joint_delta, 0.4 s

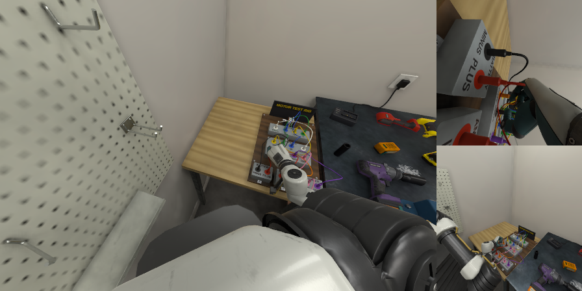R joints -48 52 117 -49 -44 47, 308 -449 79, 34 -74 -58, 93 34 13, 9, tips 18 29 106, 18 64 108, 6 43 75, -10 40 66, -21 39 59. Torso joints 422. Base. Head -22 53. Camera 59 -33 666, 55 -22 -81, -37 -93 0

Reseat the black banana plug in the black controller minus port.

R492568502560422543501t500499500m500500500r500500500l500500500 B500500500
